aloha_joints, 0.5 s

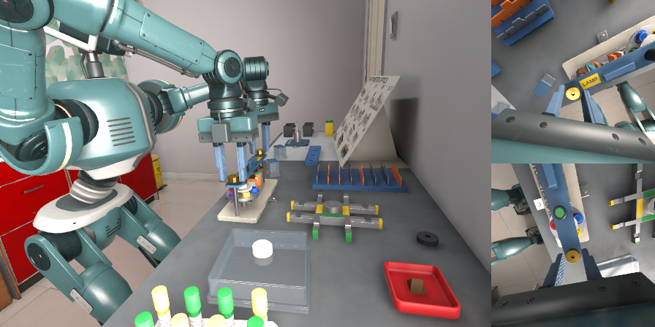R joints 135 22 -132 104 -51 66 148, 430 -108 105, 0 0 -100, 100 -2 0, 33. L joints 105 34 -92 104 -76 93 -150, 429 110 105, -1 0 -100, -64 -77 0, 33. Torso joints 251. Base. Camera 634 -615 290, -31 91 -29, 95 30 -8
[1.826, 0.587, -1.608, 1.808, -1.334, 1.627, -2.617, 0.30, 2.365, 0.390, -2.295, 1.814, -0.887, 1.144, 2.591, 0.30, 0.251, 0.000, 0.000, 0.000]

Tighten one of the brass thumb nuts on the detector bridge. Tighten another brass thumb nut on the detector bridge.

[1.874, 0.588, -1.668, 1.812, -1.305, 1.583, -1.834, 0.30, 2.270, 0.457, -2.167, 1.812, -0.994, 1.236, 1.857, 0.30, 0.250, 0.000, 0.000, 0.000]
